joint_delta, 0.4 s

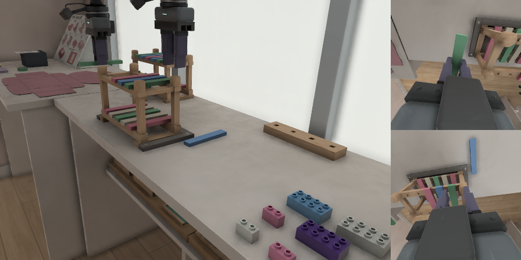R joints -13 9 -33 114 5 -97 28, 291 -85 191, 0 1 -100, 3 -100 -1, 38. L joints -36 6 -7 122 -11 -86 14, 219 205 160, 0 0 -100, -11 -99 0, 21. Torso joints 696. Base. Camera -133 -715 308, 58 73 -36, 79 -61 2

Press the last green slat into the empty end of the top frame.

R487449667449477541342500 L605577289510549411711479 B500500500
